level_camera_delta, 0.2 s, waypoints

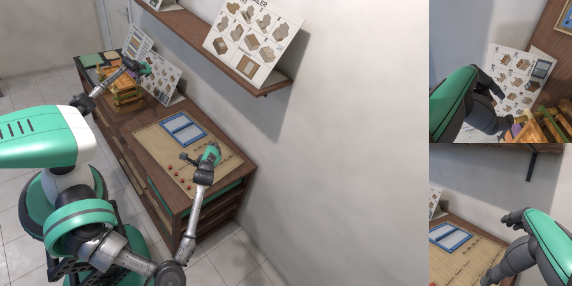R 48 799 688, -23 77 60, 55 -41 73, 96, tips 15 -12 123, 21 106 124, 4 106 125, -13 107 122, -28 104 102. L -350 872 1362, -32 80 51, -84 1 -54, 21, tips 15 -16 124, 15 -62 126, 7 -43 74, -10 -40 66, -22 -39 60. Base. Camera 1191, 9 72 69, 99 -12 0

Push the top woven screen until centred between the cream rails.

R500500500t500500500i500500500m500500500r500500500l500500500 L500500500500499500495t500499500i502510500m500499500r500501500l500500499 B506483573
